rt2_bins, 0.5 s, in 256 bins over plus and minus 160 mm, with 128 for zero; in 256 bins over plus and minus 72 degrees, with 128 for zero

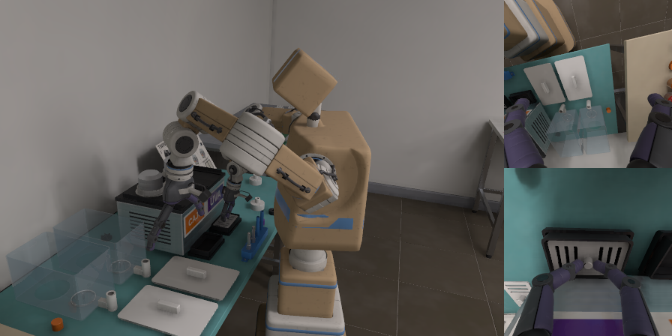R 326 -331 43, 20 -4 -98, 27 96 2, 14, tips 0 -15 146, 0 15 146. L 348 331 361, 7 -4 -100, 42 91 0, 126, tips 0 94 133, 0 -94 134. Base. Camera 115 1167 868, 7 -93 -37, -100 -8 3

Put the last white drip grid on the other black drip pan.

0 128 128 128 128 128 128 200 128 125 128 128 132 128 128 128 128 128 128 128 0 128 128 128 128 128 128 128 128 128
